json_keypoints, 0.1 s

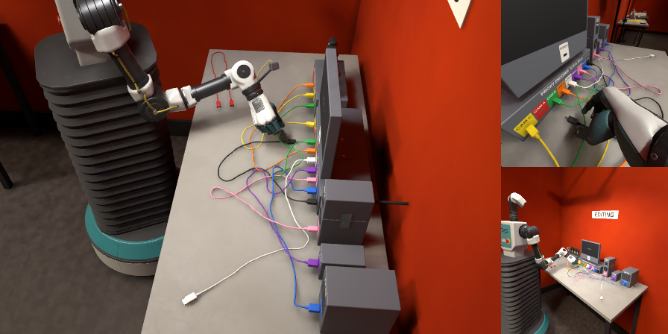R 489 -382 58, 55 -15 -82, -27 -96 0, 15, tips 15 26 125, 15 68 125, 7 43 74, -10 40 66, -21 39 60. Base. Camera 12 -1409 1089, 23 64 -73, 94 -34 0
{"arm": {"points": [423.5, -364.1, 157.3, 493.7, -365.8, 58.5, 484.3, -399.0, 58.4], "thumb": [15.1, 26.0, 124.5], "index": [15.3, 68.0, 125.3], "middle": [6.6, 43.2, 73.7], "ring": [-9.7, 40.3, 66.0], "little": [-21.0, 38.9, 59.8]}, "base": [0.0, 0.0, 0.000]}

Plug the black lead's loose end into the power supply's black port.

{"arm": {"points": [428.8, -366.2, 149.8, 498.9, -369.6, 50.9, 488.5, -402.7, 50.8], "thumb": [15.1, 25.0, 124.5], "index": [15.3, 68.5, 125.4], "middle": [6.5, 43.3, 74.0], "ring": [-9.8, 40.4, 66.0], "little": [-20.7, 38.8, 59.8]}, "base": [0.2, -0.1, 0.000]}
